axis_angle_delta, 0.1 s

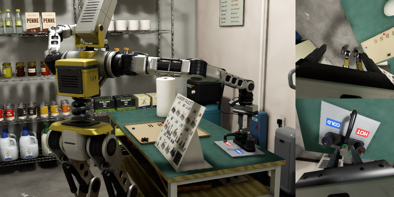R 325 -688 104, 0 0 -100, 40 92 0, 35. L 511 264 410, 0 0 -100, 2 -100 0, 110. Base. Camera -1358 -988 581, 88 43 -19, 44 -90 -2

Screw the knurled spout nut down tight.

right position: 0.0 0.0 -0.2; rotation: -0.76 -0.39 -0.53 0.5; gripper: 3.9
left position: 0.0 0.0 0.0
base: 0.0 0.0 0.0
